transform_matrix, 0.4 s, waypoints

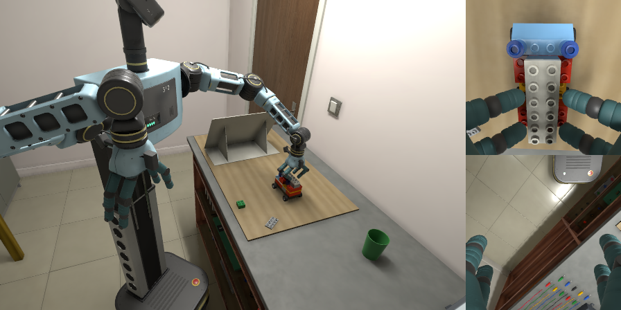R 350 -321 1335, 0 0 -100, 0 100 0, 112, tips 19 -66 131, 19 66 131, -19 66 131, -19 -66 131. L 512 399 976, -1 0 -100, 63 78 0, 31, tips 18 24 110, 19 -23 110, -19 -23 109, -19 23 109. Base. Camera 690 -602 1702, -37 76 -53, 89 46 4
right matrix: -1.000 0.000 -0.003 0.350 0.000 1.000 0.001 -0.321 0.003 0.001 -1.000 1.335; gripper: 0.112; thumb: 0.019 -0.066 0.131; index: 0.019 0.066 0.131; middle: -0.019 0.066 0.131; ring: -0.019 -0.066 0.131
left matrix: -0.777 0.630 -0.005 0.512 0.630 0.777 0.003 0.399 0.006 -0.001 -1.000 0.976; gripper: 0.031; thumb: 0.018 0.024 0.110; index: 0.019 -0.023 0.110; middle: -0.019 -0.023 0.109; ring: -0.019 0.023 0.109
base: 0.000 0.000 0.000

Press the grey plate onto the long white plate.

right matrix: -1.000 0.000 -0.001 0.350 0.000 1.000 0.001 -0.321 0.001 0.001 -1.000 1.335
left matrix: -0.409 0.912 0.003 0.510 0.912 0.409 0.002 0.262 0.001 0.004 -1.000 0.990; gripper: 0.039; thumb: 0.018 0.027 0.112; index: 0.019 -0.028 0.112; middle: -0.019 -0.027 0.112; ring: -0.019 0.028 0.112
